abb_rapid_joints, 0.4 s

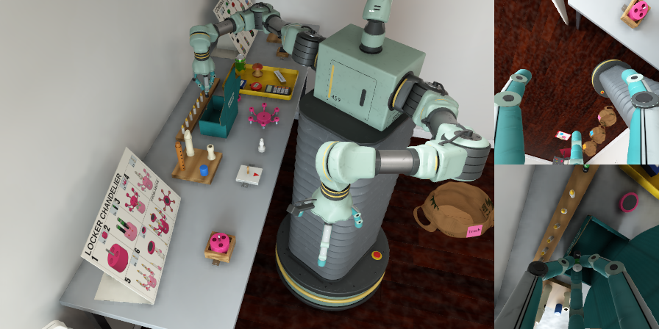R joints 107 117 -108 107 -134 109 17, 181 -630 175, 0 -1 -100, -49 87 -1, 9, tips 0 -12 146, 12 7 146, -11 6 146. L joints 115 37 -103 77 -112 120 -91, 556 258 402, 0 0 -100, 0 -100 0, 142, tips 0 82 147, 71 -41 147, -71 -41 147. Torso joints 423. Base. Camera 1080 540 1236, -48 -50 -72, -70 71 -2
T_ROB_R: MoveAbsJ [107.2,117.0,-107.9,107.0,-133.8,109.3,16.7], vmax, fine, tool0;
T_ROB_R: g_MoveTo 9.4;
T_ROB_R: Set_thumb [0.0,-11.7,146.1];
T_ROB_R: Set_index [11.9,6.8,146.5];
T_ROB_R: Set_middle [-11.2,6.1,146.2];
T_ROB_L: MoveAbsJ [115.5,36.8,-102.7,77.5,-111.8,120.0,-91.3], vmax, fine, tool0;
T_ROB_L: g_MoveTo 142.1;
T_ROB_L: Set_thumb [0.0,82.0,146.6];
T_ROB_L: Set_index [71.1,-41.0,146.5];
T_ROB_L: Set_middle [-71.1,-41.0,146.5];
Set_torso [422.9];
Set_base [0.0,0.0,0.0];

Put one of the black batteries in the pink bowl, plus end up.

T_ROB_R: MoveAbsJ [114.1,105.2,-116.0,115.4,-132.3,109.6,36.9], vmax, fine, tool0;
T_ROB_R: g_MoveTo 0.0;
T_ROB_R: Set_thumb [0.0,-6.6,144.1];
T_ROB_R: Set_index [3.7,1.2,142.0];
T_ROB_R: Set_middle [-3.9,2.2,142.6];
T_ROB_L: MoveAbsJ [115.4,36.9,-102.7,77.6,-111.8,119.9,-91.2], vmax, fine, tool0;
